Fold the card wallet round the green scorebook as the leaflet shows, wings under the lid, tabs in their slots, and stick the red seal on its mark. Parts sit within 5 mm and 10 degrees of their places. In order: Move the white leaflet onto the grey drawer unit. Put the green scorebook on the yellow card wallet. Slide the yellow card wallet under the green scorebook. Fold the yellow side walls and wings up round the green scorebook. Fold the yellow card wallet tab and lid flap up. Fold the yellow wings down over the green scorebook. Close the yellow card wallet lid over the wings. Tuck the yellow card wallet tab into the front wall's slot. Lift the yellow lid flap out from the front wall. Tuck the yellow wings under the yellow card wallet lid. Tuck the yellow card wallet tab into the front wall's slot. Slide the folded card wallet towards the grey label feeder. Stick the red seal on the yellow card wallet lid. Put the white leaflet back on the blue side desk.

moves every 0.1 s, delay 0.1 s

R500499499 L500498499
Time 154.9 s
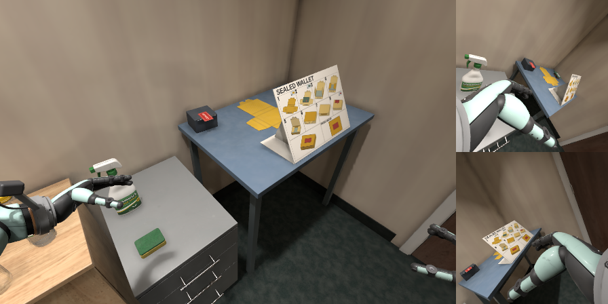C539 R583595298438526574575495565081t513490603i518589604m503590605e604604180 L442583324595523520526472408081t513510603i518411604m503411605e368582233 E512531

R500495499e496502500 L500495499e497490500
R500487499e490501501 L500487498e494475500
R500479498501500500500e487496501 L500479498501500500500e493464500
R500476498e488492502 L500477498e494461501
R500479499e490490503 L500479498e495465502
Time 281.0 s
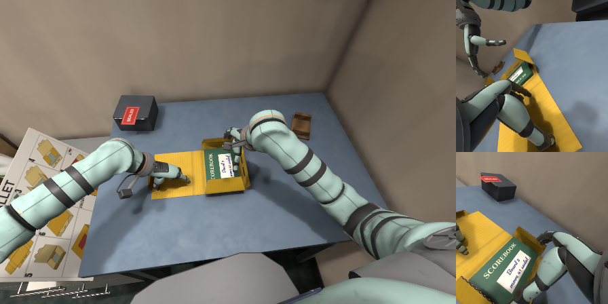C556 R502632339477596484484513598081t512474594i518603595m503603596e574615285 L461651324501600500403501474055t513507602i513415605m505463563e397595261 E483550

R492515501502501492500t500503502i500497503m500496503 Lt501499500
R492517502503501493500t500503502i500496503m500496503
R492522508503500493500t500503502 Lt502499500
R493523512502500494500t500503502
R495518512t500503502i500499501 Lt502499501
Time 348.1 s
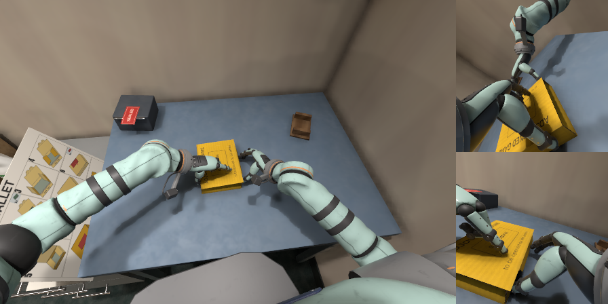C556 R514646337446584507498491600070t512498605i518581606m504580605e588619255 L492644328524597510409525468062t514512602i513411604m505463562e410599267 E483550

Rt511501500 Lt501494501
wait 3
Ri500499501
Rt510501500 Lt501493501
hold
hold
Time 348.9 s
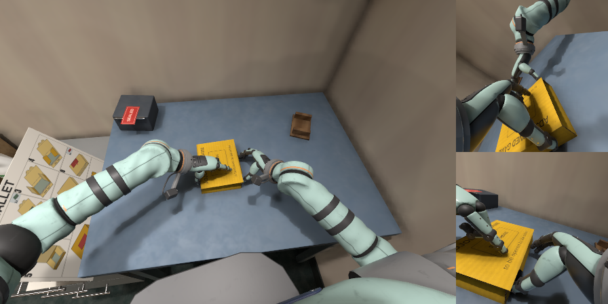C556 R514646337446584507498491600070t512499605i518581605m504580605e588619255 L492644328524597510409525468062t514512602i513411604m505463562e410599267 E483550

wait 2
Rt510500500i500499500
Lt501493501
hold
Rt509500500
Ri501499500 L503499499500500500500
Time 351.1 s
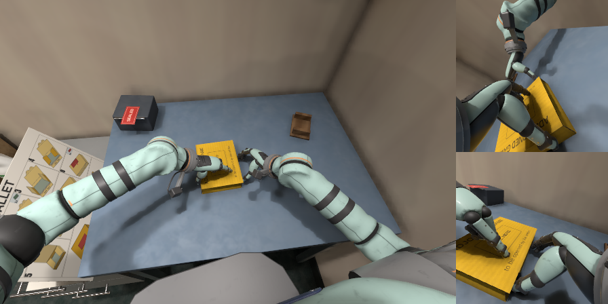C556 R513647337447585496491498600069t512500605i517582605m504580605e590617262 L492645328514599508407516468062t514512602i513411604m505463562e411596270 E483550

R496499498i503497501
Rt508496499
Li501502501
Ri503497500 Lt498492502i501504502
Rt508496499i503496500 Li501506502
Li501508502
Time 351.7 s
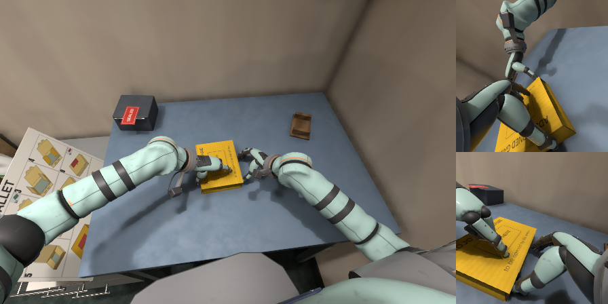C556 R513647337447585496491498600070t513499604i517582605m504580605e590617262 L492645328514599508407516468062t514512602i513412604m505463562e411596270 E483550

Lt498493500i501508502
Rt508497500 Lt497493500i501509502
Lt497494500i501510503
Rt508497500 Lt497493501i501511503
Lt497492502i501512503
Ri503495501 Lt497491502
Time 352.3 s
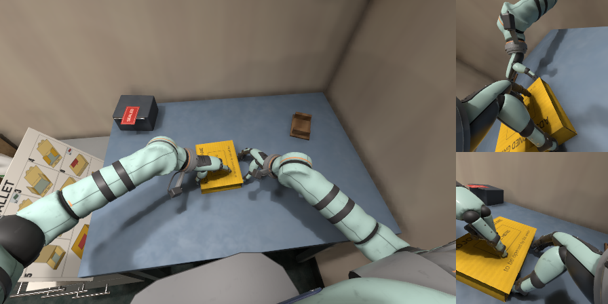C556 R513647337447585496491499600070t513498604i518581605m504580605e590617262 L493644328515599509407517468062t514514601i513416605m505463562e411596270 E483550

Lt497490502
L502500499499500501500t497489502
hold
Rt507497500 Lt497489502
hold
Rt506498500 Lt496488503
Ri502495501
Rt506497499
Lt497486503
Lt497487503
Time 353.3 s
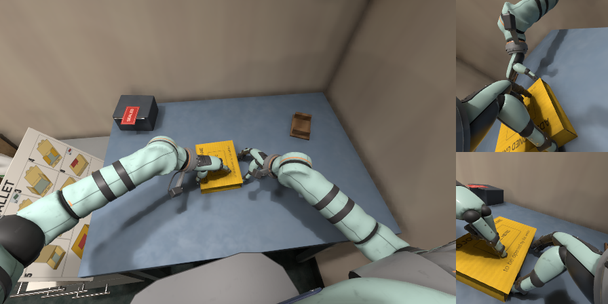C556 R513647337447585496491499600070t513498604i518581605m504580605e590617262 L493644328515599508407516468061t512514602i513417605m505463562e411596270 E483550

Rt505497500
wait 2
Lt497487502
hold
Rt505497499 Lt497488502i501509502
hold
Rt504497499i503495501
Lt497490501
hold
Lt497491501
Li502509501
Rt504498500
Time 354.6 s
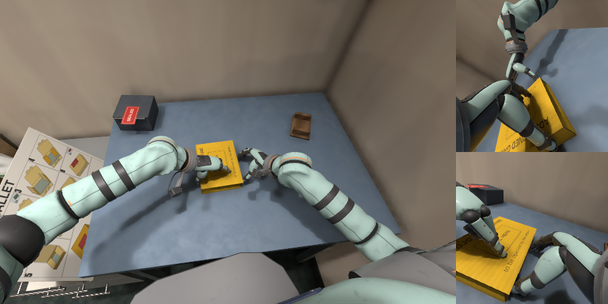C556 R513647337447585496491499600071t513498604i517581605m504580605e590617262 L493644328514599508407516468061t513513602i513416605m505463562e411596270 E483550

Li501508501
hold
Lt496490502i501510502
hold
hold
Ri503494501 Lt496489502
hold
hold
hold
Rt504499500 Lt496488502
Ri504494501
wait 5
Rt503500501
Lt495488502
Rt503500500
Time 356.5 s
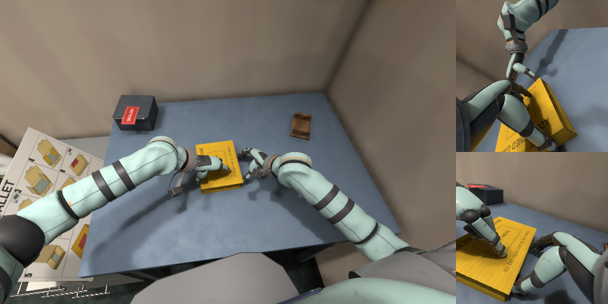C556 R513647337447585496491499600070t513498605i518581605m504580605e590617262 L493644328515599508407516467061t513513602i513416605m505463562e411596270 E483550

Lt495487502
Li501510502
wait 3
Ri503494500
hold
hold
Ri503494501
Lt496487503
hold
hold
Lt496485503
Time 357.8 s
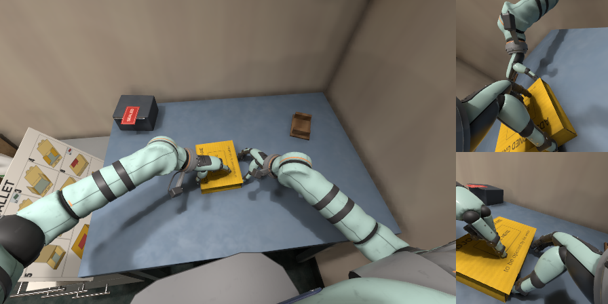C556 R513647337447585496491499600070t512498604i518581605m504580605e590617262 L493644328515599508407516467061t512514602i513417605m505463562e411596270 E483550

hold
Ri503494502
hold
Lt496487503
Lt496487502
R496499498500499501500 Lt496487502
hold
Ri503494500 Lt496489502
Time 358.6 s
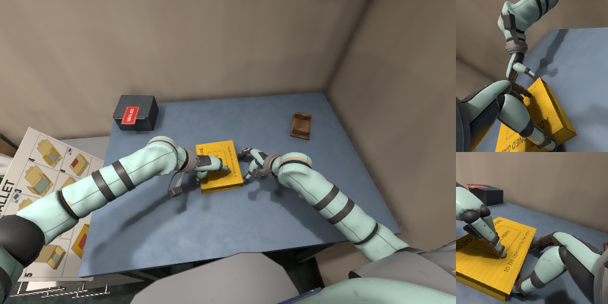C556 R513647337447585497492499600070t512498604i517581606m504580605e590617262 L492644328514599508407516467060t512512602i513417605m505463562e411596270 E483550

Lt496490501
Lt496491501
hold
Ri504494501 Lt496492501
Lt496493501
hold
Rt504501501 L502501500t496492501i500509502
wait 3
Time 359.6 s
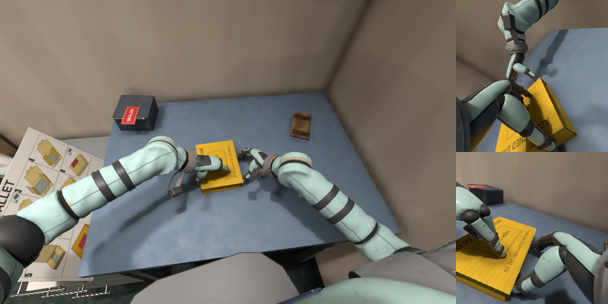C556 R513647337447585496491499600070t512498605i518581605m504580605e590617262 L493644328515599508407517468060t512513602i513418606m505463562e411596270 E483550

Rt504500500
Li501508501
Li501507501
hold
Li500507501
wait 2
Rt505500500
Ri504493502 Li501508502
hold
R498499498 L501500499500500500500i501509502
R500499499i504493501 L498499499501501496500
R503499499 L495498499501501495500
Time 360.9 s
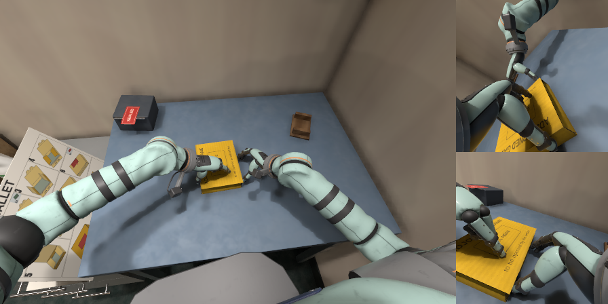C556 R513647337447584496491499600070t513498605i519580606m504580605e590617262 L492644328516598508407518468059t512513602i513418606m505463562e410597269 E483550

R504498499i502494500 L494498498i500506501
R504498499t499500500 L496499498i500502500
Rt497500500i500500499 L498499499500500500500i500501500
Ri497505499 Lt500499500i500499500
Rt498500500i497506499 Lt501499500i500499499
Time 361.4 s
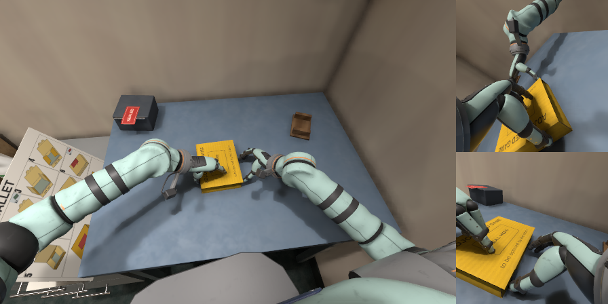C556 R515647337446584496491499600067t514498605i521575606m504580605e592616262 L490644328520598509408522468050t509506603i513423607m505463562e409598267 E483550

Lt502500500i500498499
Lt502500500i499498499
Lt502500500i499497500
Lt502502501i500492499
Lt501504500i500492498
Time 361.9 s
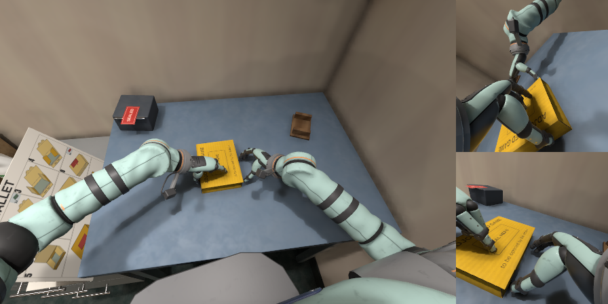C556 R515647337446584496491499600070t513498605i518580605m504580605e592616262 L490644328520598509408522468054t512507603i513417606m505463562e409598267 E483550

hold
hold
hold
Li500499500
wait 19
R501500503498499504500 L494495503501497496500
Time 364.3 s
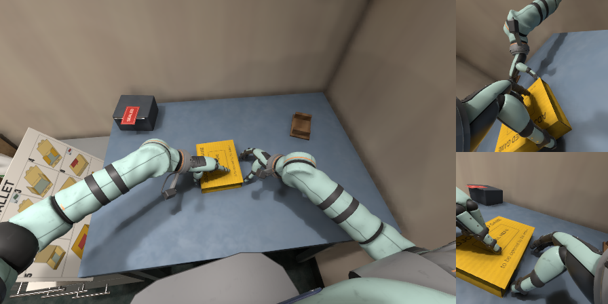C556 R515647337446584496491499600070t513498605i518580605m504580605e592616262 L490644328520598509408522468060t512510603i513411604m505463562e409598267 E483550

R502501507495498508500 L489492508502495491500
R503501508494497510500 L491494514503497489500
R503500507495497509500 L495497518504499490500
R502499504497499506500 L498498512503499494500
R501499501
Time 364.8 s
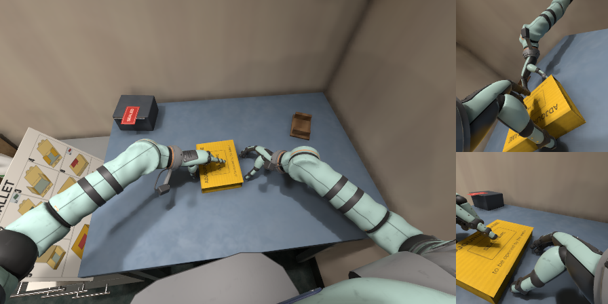C556 R516648341435575487486505599070t513498605i518580605m504580605e597611267 L487642335534593514414537465060t512510603i513411604m505463562e409601264 E483550

hold
L499499498500500500500
L499499499
hold
hold
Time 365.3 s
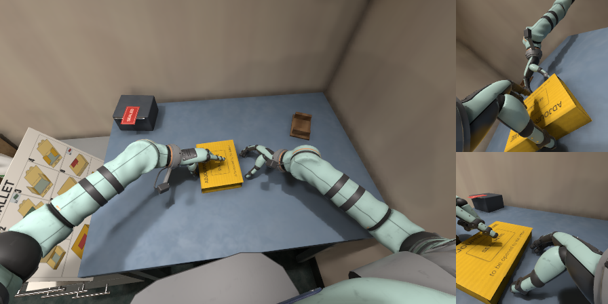C556 R516648341434574487486506599070t513498605i518580605m504580605e597611268 L487642335535593514414538465060t512510603i513411604m505463562e409601264 E483550

hold
Ri499501500
Rt499498500i498503500m500491499
Rt500495500i497506500m500469487
Rt500493499i496507499m501462471
Rt500494499m502469462
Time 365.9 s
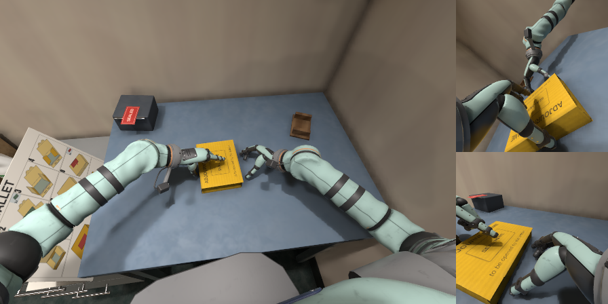C556 R516648341434574487486506599063t513493604i515587605m504551592e597611267 L487642335535593514414537465060t512510603i513411604m505463562e409601264 E483550

Ri498502499m502486471
hold
Rm500499495
hold
hold
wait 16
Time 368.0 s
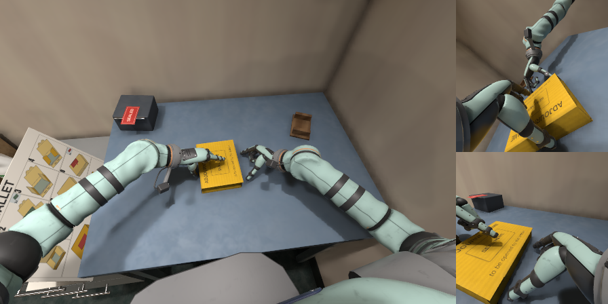C556 R516648341434574487486506599060t513490603i513587604m505537563e597611267 L487642335535593514414537465060t512510603i513411604m505463562e409601264 E483550

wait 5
R499499498t500502501i500499500
R498499497500499500500t500504501i500498501
R497499497
R497499498t500501500i500498500
R497500498t500501500i500499500
R498500497499499499500t500507502i500492502m500500498
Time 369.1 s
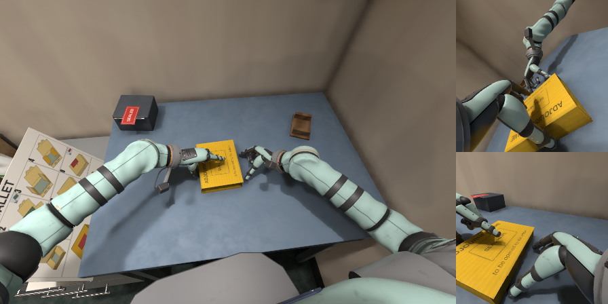C556 R515648340435574486486506599055t513492604i513583605m505537563e596612267 L487642335535593514414537465060t512510603i513411604m505463562e409601264 E483550

R498500497t500501501i500498500m500500499 L502498499
R497499498t500503500i500498499 L505498500
R495499498t500509502i500492501 L506499500
R493499497t501524502i501478501m500500498 L505499500
R492499497t500499498i500503498m500500501 L505498500
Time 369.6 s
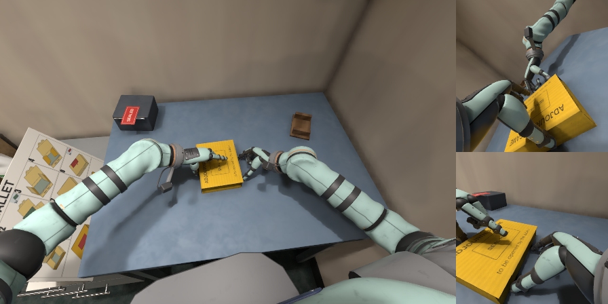C556 R513649339435575485485507599037t512505607i513571607m505537561e595612268 L489642336535593514414537465061t512510603i513411604m505463562e411601265 E483550

R493499498501501501500t501502500i500499500m499500500 L506498499
Rt503510500i501490499m500500498 Lt502498501
Rt504516500i502483498 Lt503496502
R497499498500500500500t504512499i501489498m501500497 Lt503494502
Rt503504500i500499499m500500497 Lt504491503
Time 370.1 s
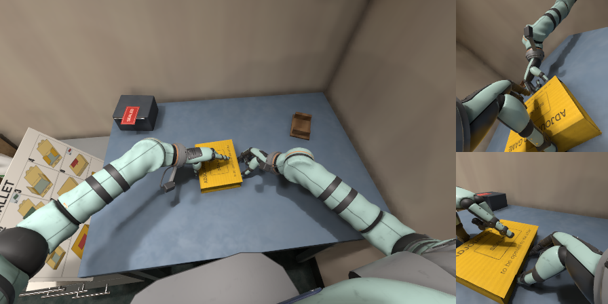C556 R512649339435575486485506599020t510516606i514559605m505537559e594613267 L491642336534593514414537465068t511517600i513411604m505463562e411601266 E483550

Rt503497500i500506500 Lt504489504
Rt504491500i500511500m500500497 Lt504490504
R497498498503500501500t504489500i500512500 Lt504489504
R497497498505500501500t504489500i500510500m500500498 Lt504487504
R497497497506500501500t504490500i500508500m500501499 Lt504486504
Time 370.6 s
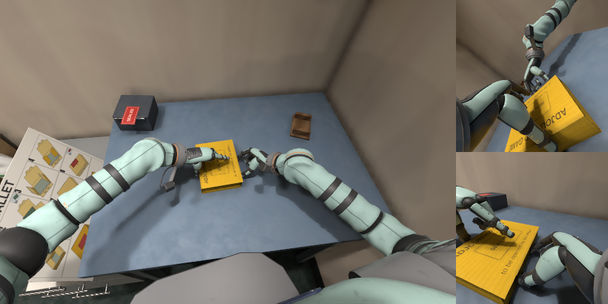C556 R512649339435575488485503599032t508509606i512570605m505537555e594614266 L491642336534593514414537465065t513515601i513411604m505463562e411601266 E483550

R497497497507500502500t505491500i501507500m500500501 Lt503486504
R498497497507501502500i501506500m500500502 Lt503485504
R498497498506501502500
R497497498506501501500t505498500i501502500m500500502 Lt503485504
R497497498506501501500t505501500i501500500m500500501 Lt503484504
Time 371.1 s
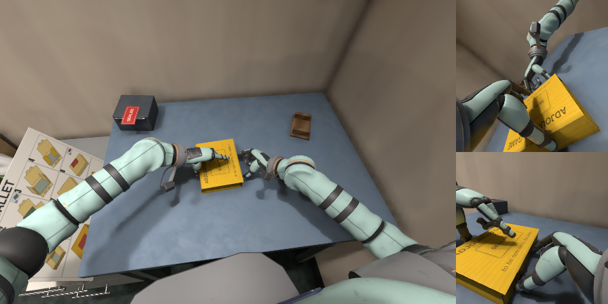C556 R512648339434575497486491599040t507503605i511574606m505537557e593615261 L490642336534593514414537465064t513514602i513411604m505463562e411600266 E483550

Rt505502500i501499500m500500499
Rm500500498 Lt502485504
Rt505501501i502501500 Lt502487503
Rt505500501i502502500
Rt505499501i502503500 Lt502488503
R498497498503501501500t505498500i502504500m500500501 Lt501490502
R498497497505501501500t505499500i502503500 Lt501491502
